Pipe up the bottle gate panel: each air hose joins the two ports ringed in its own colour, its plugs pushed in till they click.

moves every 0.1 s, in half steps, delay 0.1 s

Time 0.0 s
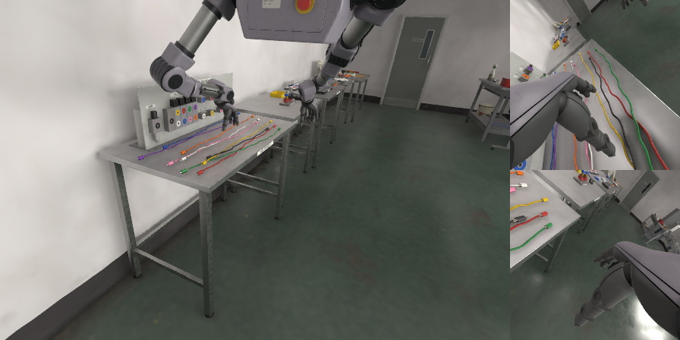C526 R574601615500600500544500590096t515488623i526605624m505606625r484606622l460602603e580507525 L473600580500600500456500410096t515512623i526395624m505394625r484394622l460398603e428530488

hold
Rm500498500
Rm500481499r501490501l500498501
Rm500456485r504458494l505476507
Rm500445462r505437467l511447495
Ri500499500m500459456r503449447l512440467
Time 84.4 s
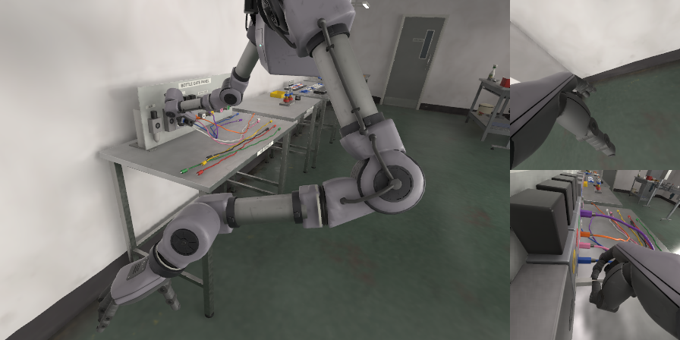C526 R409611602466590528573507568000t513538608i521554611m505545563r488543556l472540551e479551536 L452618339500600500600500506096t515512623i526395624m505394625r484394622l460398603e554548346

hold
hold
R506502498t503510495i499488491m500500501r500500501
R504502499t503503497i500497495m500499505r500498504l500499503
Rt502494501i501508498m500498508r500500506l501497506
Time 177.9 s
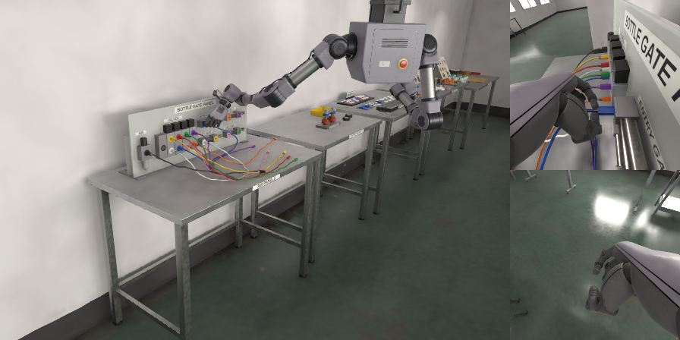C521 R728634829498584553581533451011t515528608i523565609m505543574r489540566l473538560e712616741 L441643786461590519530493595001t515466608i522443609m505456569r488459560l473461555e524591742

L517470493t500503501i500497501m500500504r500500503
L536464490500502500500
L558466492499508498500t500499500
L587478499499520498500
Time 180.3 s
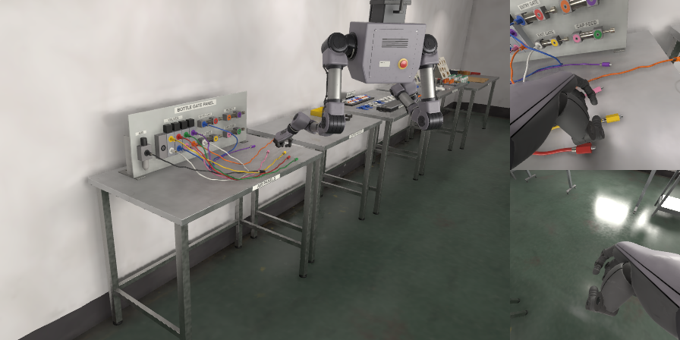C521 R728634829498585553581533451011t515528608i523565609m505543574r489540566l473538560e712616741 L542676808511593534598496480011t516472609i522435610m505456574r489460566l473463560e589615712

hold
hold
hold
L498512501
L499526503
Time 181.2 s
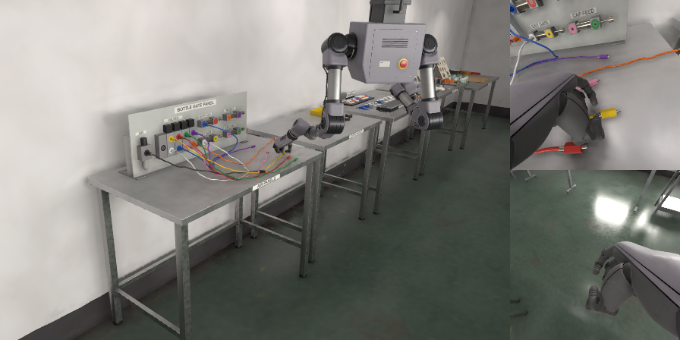C521 R728634829498584553581533451011t515528608i523565609m505543574r489540566l473538560e712616741 L542686810511593534598495481011t516472609i522435610m505456574r489460566l473463560e589616715

L501520502
hold
hold
hold
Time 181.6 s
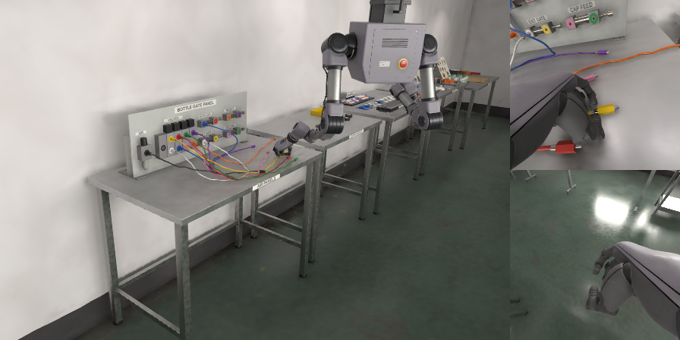C521 R728634829498584553581533451011t515528608i523565609m505543574r489540566l473538560e712616741 L542689811511593534598496481010t516471608i522436610m505456574r489460566l473463560e590617717

Lt500498500i500503500
Lt500497500i500505500
hold
Lt499497501i499505500
Li499505500
Lt499498501
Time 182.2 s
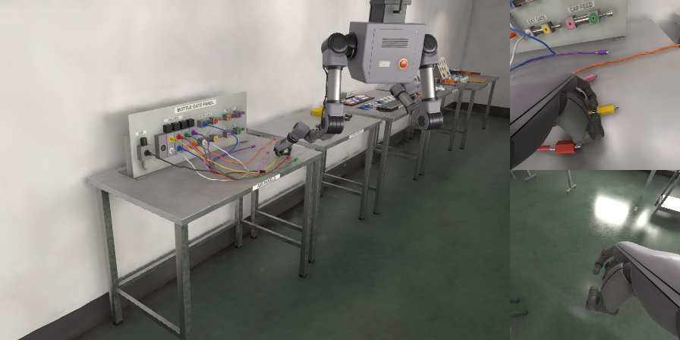C521 R728634829498585553581533451011t515528608i523565609m505543574r489540566l473538560e712616741 L542689811511593534598496481005t516469608i522441609m505456574r489460566l473463560e590617718

Lt500497501i500505500
Lt499500501i500499500
L499504498t500498499i500503498m500500499l500500499
Lt500494497i499507495m500500497r500500497l500500497
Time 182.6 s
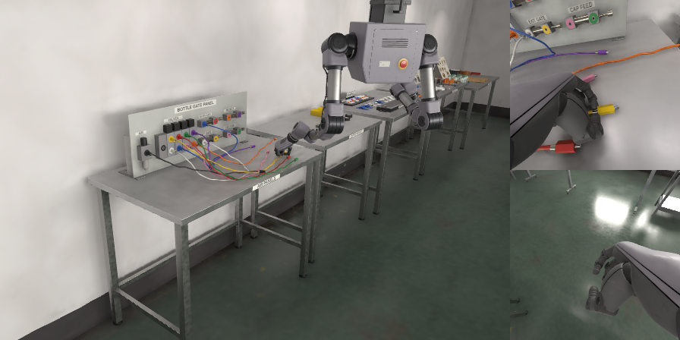C521 R728634829498584553581533451011t515528608i523565609m505543574r489540566l473538560e712616741 L542689811511593534598496481001t516467608i522445610m505456574r489460566l473463560e590617718

Lt501490496i499510494
Lt501490496i499510494m500500497r500500497l500500497
Lt501490497m500500497r500500497l500500498
Lm500500497l500500498
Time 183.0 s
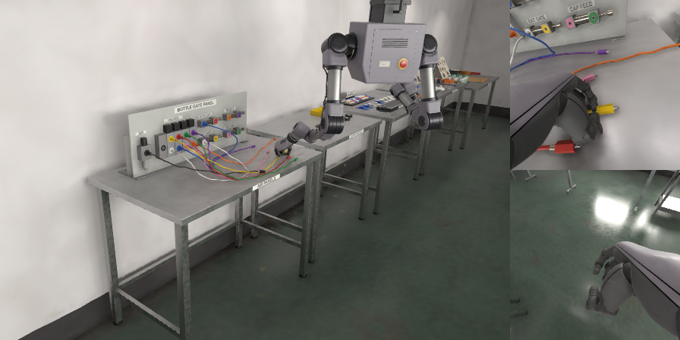C521 R728634829498584553581533451011t515528608i523565609m505543574r489540566l473538560e712616741 L542689811511593534598496481000t516465606i521447608m505456571r489460563l473463556e590617718

L499492498m500500497r500500497l500500498
L498474497500496500500i499510495m500500497r500499497l500499498
L490452492500488500500t501492497i499509495m500500497l500499498
L477432487500476500500t501495499i500506498m500500497r500499498l500499498
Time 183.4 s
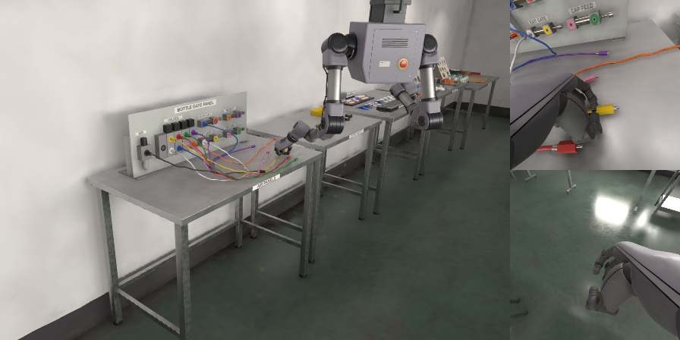C521 R728634829498585553581533451011t515528608i523565609m505543574r489540566l473538560e712616741 L542687811510593534598495483000t515464607i521447609m505456567r489460559l473462554e590617717

L453430481503464501500t501496499m500500497r500499498l500499498
L429444478503456501500t501494498i499507497m500499498
L412458478503450501500t501492497i499508495r500499499l500499499
L404472481501448502500t501491496i499509494m500499499r500499499l500499499
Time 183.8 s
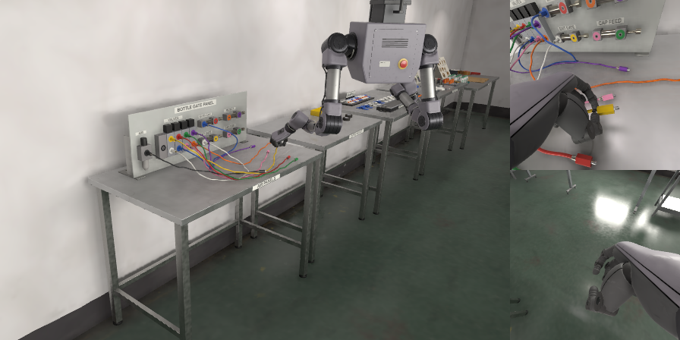C521 R728634829498584553581533451011t515528608i523565609m505543574r489540566l473538560e712616741 L533673807502593537600495507000t515465608i521447610m505456563r488458557l472461551e585616714

L407484481501446502500t502489496i499510494
L408492483502446503500t502489495i499511493
L409498485504448502500t502488495i499512493
L411500486503448501500
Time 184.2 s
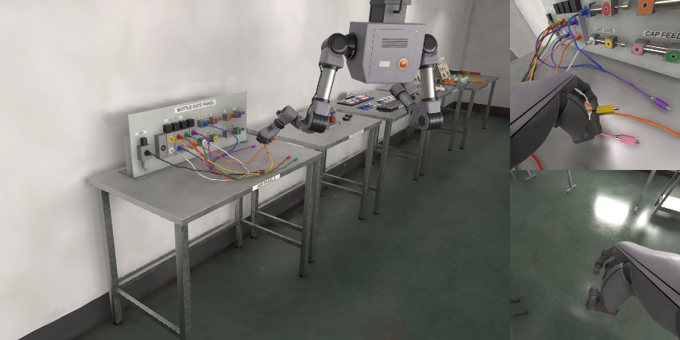C521 R728634829498584553581533451011t515528608i523565609m505543574r489540566l473538560e712616741 L512669803486592537590496544000t515464608i521448610m505455562r488457556l472460551e570615719

L411502486501448502500
L409502487501448502500
L406504487503450501500
L397506488503450501500
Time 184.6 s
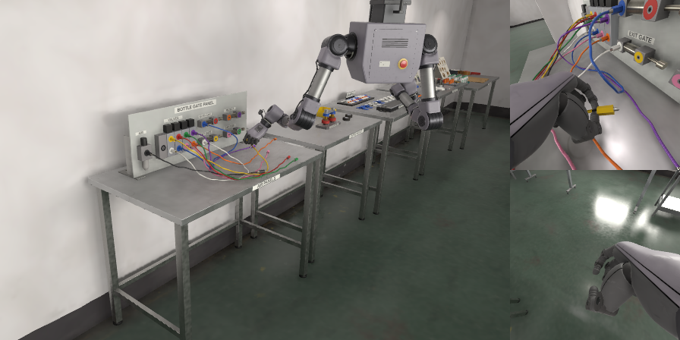C521 R728634829498584553581533451011t515528608i523565609m505543574r489540566l473538560e712616741 L492669799472591531566494575000t515464608i521448610m505455562r488457556l472460551e557613730

L399508491501452502500
L406506497501460502500
L425506500500472500500
L451504502500486500500
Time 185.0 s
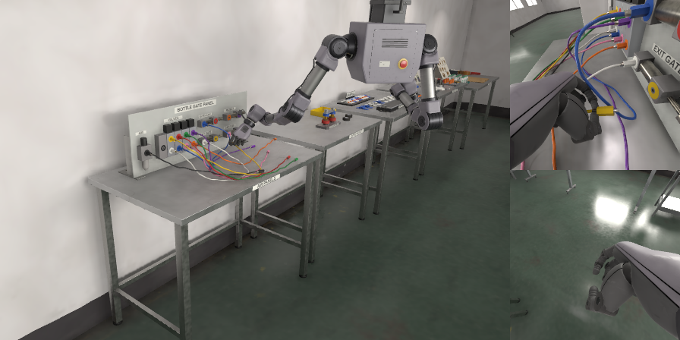C521 R728634829498584554581533451011t515528608i523565609m505543574r489540566l473538560e712616741 L470671797462590522537493593000t514464608i521448610m505455562r488457556l472460551e546609746

L473502504500494500500
L491500501t503490495i499510493
Lt502493498i499507496r500499500
Lt502494498i499506496
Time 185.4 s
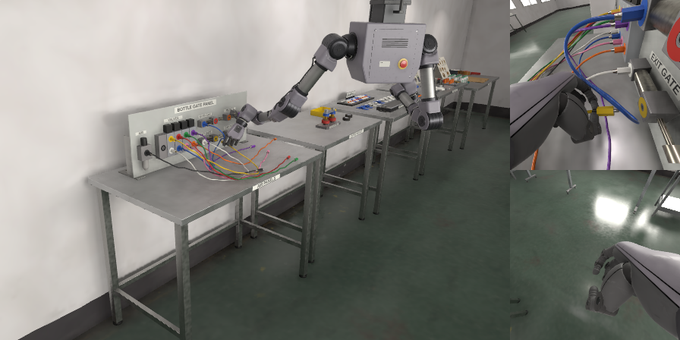C521 R728634829498584553581533451011t515528608i523565609m505543574r489540566l473538560e712616741 L463671797461590519530492595000t514464608i521448610m505455562r488457556l472460551e543606754

hold
hold
L493498505
L487496509
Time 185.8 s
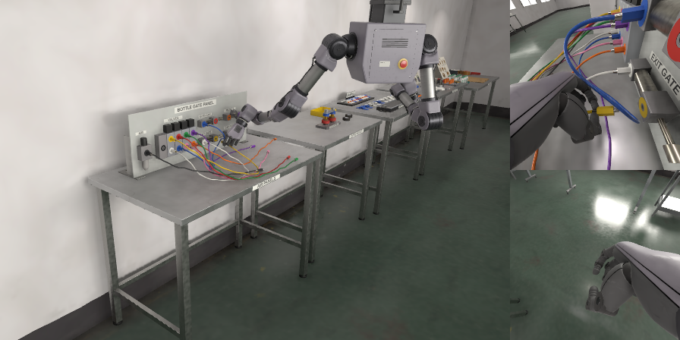C521 R728634829498585553581533451011t515528608i523565609m505543574r489540566l473538560e712616741 L463671797461590519530493595000t514465608i521448610m505455562r488457556l472460551e543606754

L475492517
L470492520
L473492521
L478496517
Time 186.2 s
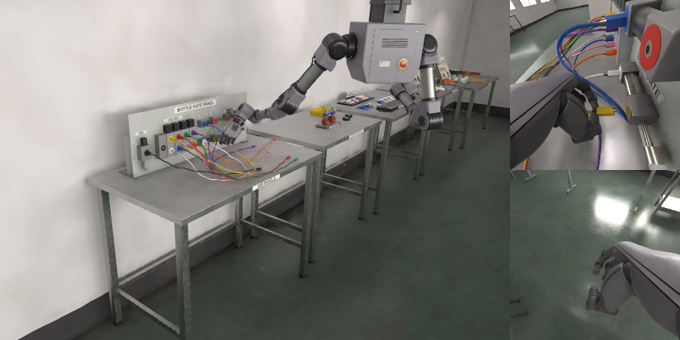C521 R728634829498584553581533451011t515528608i523565609m505543574r489540566l473538560e712616741 L458670801461590519530493595000t514465608i521448610m505455562r488457556l472460551e541604760

L486498512
L493496507
L496492505t502493497i499508495
L497486507t502492497i499509495
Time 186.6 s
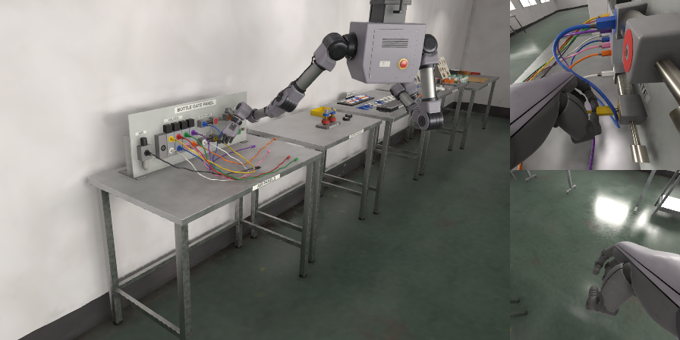C521 R728634829498585553581533451011t515528608i523565609m505543574r489540566l473538560e712616741 L456670802462590519530493595000t514464608i521447610m505455562r488457556l472460551e540602766

L497484507t503490496i499510494
L497484507t503489495i499511493
L496488508t503489495i499512492
Lt503488494i499513491
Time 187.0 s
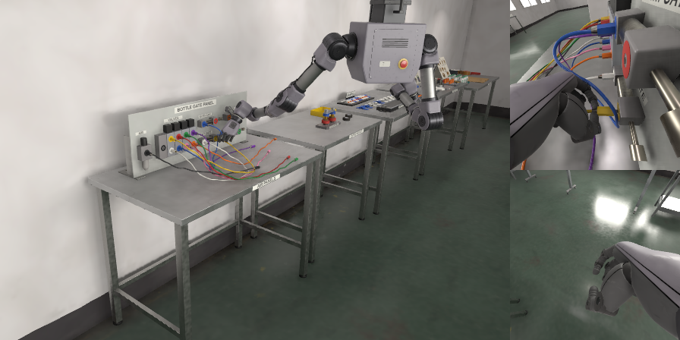C521 R728634829498585553581533451011t515528608i523565609m505543574r489540566l473538560e712616741 L456668803461590519530493595000t514463608i521447611m505455562r488457556l472460551e540602765

hold
Lt503489495
hold
L492492510
L492492513
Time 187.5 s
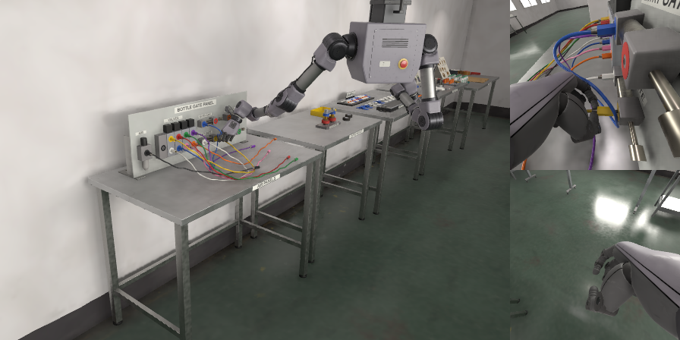C521 R728634829498585553581533451011t515528608i523565609m505543574r489540566l473538560e712616741 L456668803462590519530493595000t514463608i521447611m505455562r488457556l472460551e540602765

L492492513
hold
hold
hold
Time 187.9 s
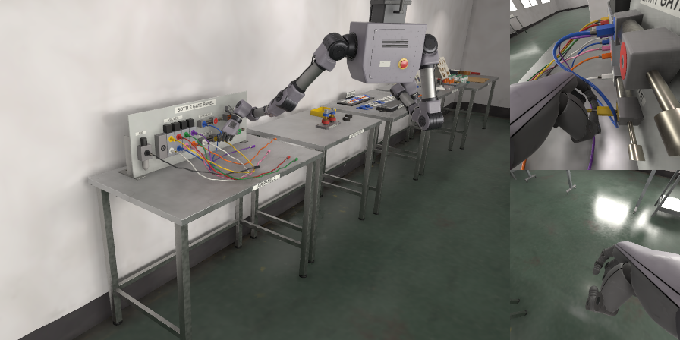C521 R728634829498585553581533451011t515528608i523565609m505543574r489540566l473538560e712616741 L456668803462590519530493595000t514463608i521447611m505455562r488456556l472460551e540601766

L490492517
L486490522
L482488527
L479486529
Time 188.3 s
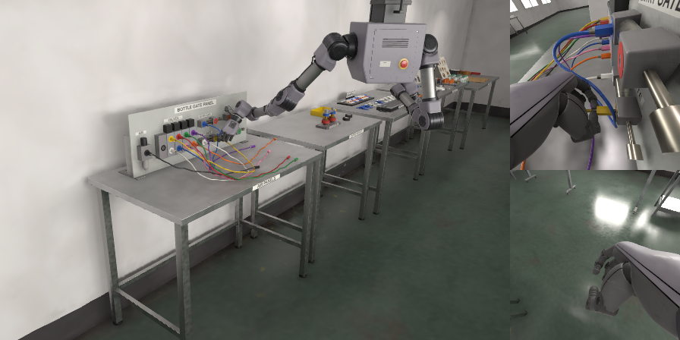C521 R729634828498585553581533451011t515528608i523565609m505543574r489540566l473538560e712616741 L455668803462591518529493595000t513462607i521446611m505455562r488456556l472460551e540601767

L477484530
L475480534
L475480534
L480484528
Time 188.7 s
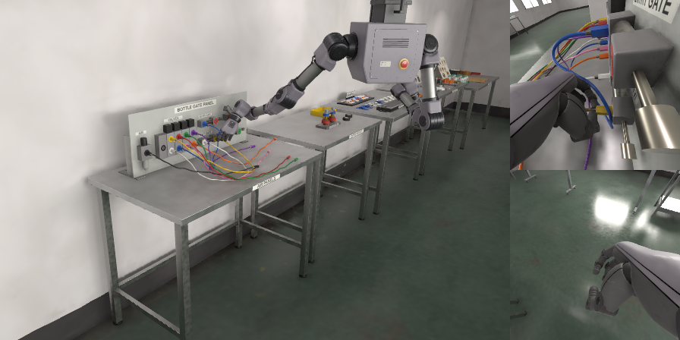C521 R729634828498585553581532451011t515528608i523565609m505543574r489540566l473538560e712616741 L454668805462591517529494596000t513460607i522445611m505455562r488456556l472460551e539599771

L487488516
L495492506502504503500
L502496499
L504500492
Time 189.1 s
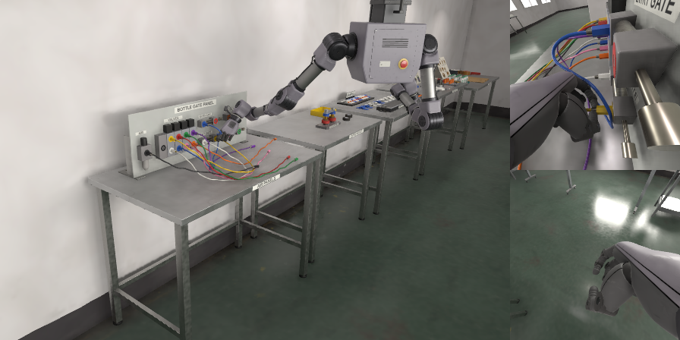C521 R728634829498585553581533451011t515528608i523565609m505543574r489540566l473538560e712616741 L455668804461590519530493595000t513461607i522445611m505455562r488457556l472460551e540600769

L505502494
hold
L505502497
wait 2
Lt502494497i499508494m500501503r500501502l500501502
L503502498t501503500i500497497m500502507r500501505l500501504
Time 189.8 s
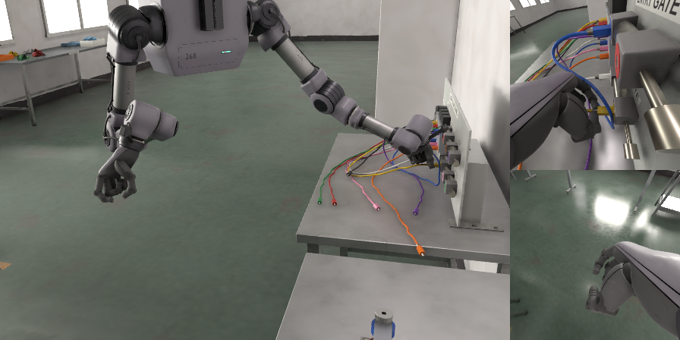C521 R413625528523584452406533513011t515528608i523565609m505543574r489540566l473538560e393607616 L654659660544590498510493401000t514462608i521447611m505455562r488457556l472460551e561592661

Lt501509501i501490498m500501507r500503508l501503506
L496498501t501509502i501489499m500501508r500501506l501502506
L492486502t501507500i501490500m500500506r500501505l500501505
L484474503t500502500i500494500r500501503
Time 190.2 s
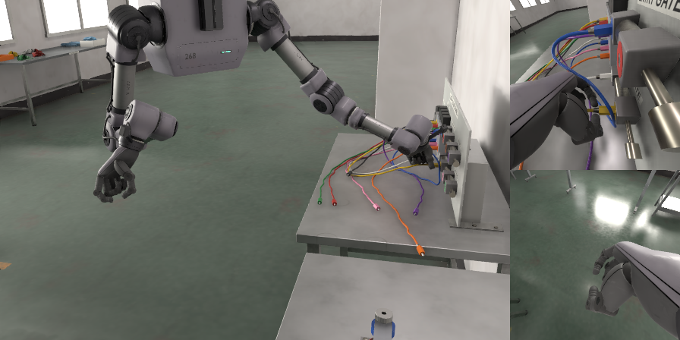C521 R413625528523585452406533513011t515528608i523565609m505543574r489540566l473538560e393607616 L653659660543590498510493401007t515470609i522438609m505457570r489459563l473463557e560592661

L466466503500504500500i500496500
L447466500500512500500
L422476495500526502500i500499501
L402486488503540504500i500501501
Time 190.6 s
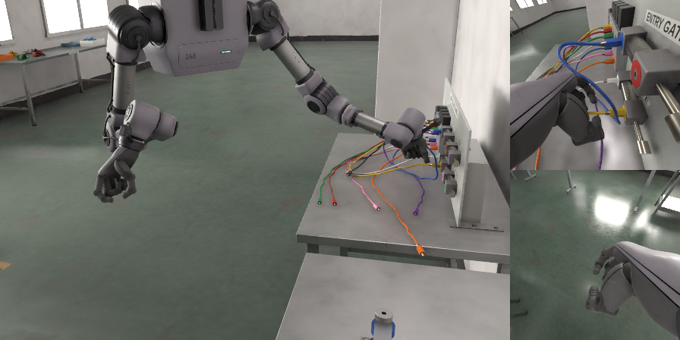C521 R413625528523584452406533513011t515528608i523565609m505543574r489540566l473538560e393607616 L646652660544590497506493400012t515472609i523432609m505457574r489460566l473463559e555596673

L395496486503548504500
L397502483502550502500i500502500
L403506482500552502500i500502500
L406510479501554504500
